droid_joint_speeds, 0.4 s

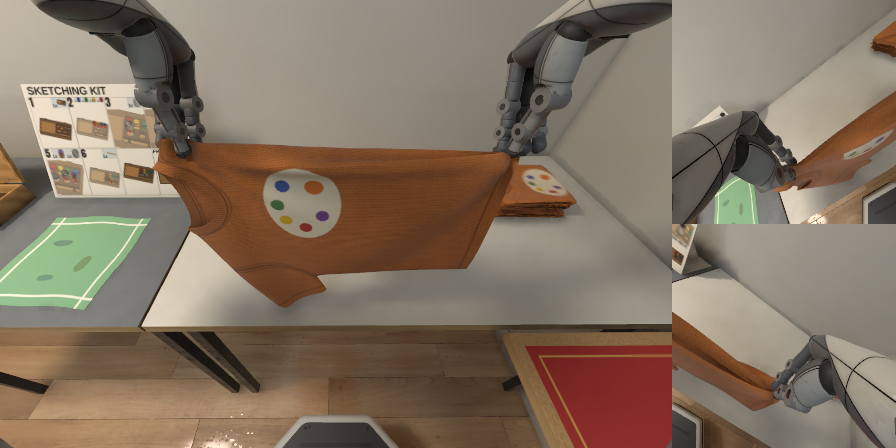R joints 121 85 -79 120 -71 90 -119, 407 -206 350, -21 0 -98, 98 1 -21, 0, tips 18 47 133, 27 55 136, 3 51 134, -11 49 131. L joints 99 75 -41 140 114 -103 93, 409 173 352, -21 0 -98, -98 0 21, 0, tips 17 -40 135, 26 -54 136, 2 -53 135, -11 -50 131. Torso joints 581. Base. Head 0 46. Camera 134 0 501, 69 0 -72, 0 -100 0

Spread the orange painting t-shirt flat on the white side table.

[-0.17, -0.07, -0.06, -0.01, -0.14, -0.12, -0.01, 1.00, 0.000, 0.000, 0.000, 0.000, 0.000, 0.000, 0.000, 0.000, 0.000, 0.000, 0.000, 0.000, -0.19, -0.05, -0.11, 0.02, -0.23, 0.07, -0.05, 1.00, 0.000, 0.000, 0.000, 0.000, 0.000, 0.000, 0.000, 0.000, 0.000, 0.000, 0.000, 0.000, 0.000, 0.000, 0.000, 0.000, 0.00, 0.00]
